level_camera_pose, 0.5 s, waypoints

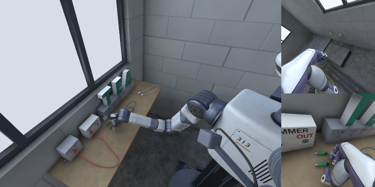R -206 771 565, -27 95 -13, -38 2 92, 12, tips 17 27 107, 17 66 107, 7 43 74, -10 40 66, -21 39 59. L 92 349 -11, 0 100 0, 79 0 61, 96, tips 15 12 123, 21 -106 124, 4 -106 125, -13 -107 122, -28 -104 102. Base. Camera 1593, 0 64 77, 100 0 0
R448693391473595487462502592012t500500500i500500500m500500500r500500500l500500500 L523587247500600500579500561096t500500500i500500500m500500500r500500500l500500500 B500500500

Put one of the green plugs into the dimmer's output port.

R446699390472595487464502593006t500505500i500495500
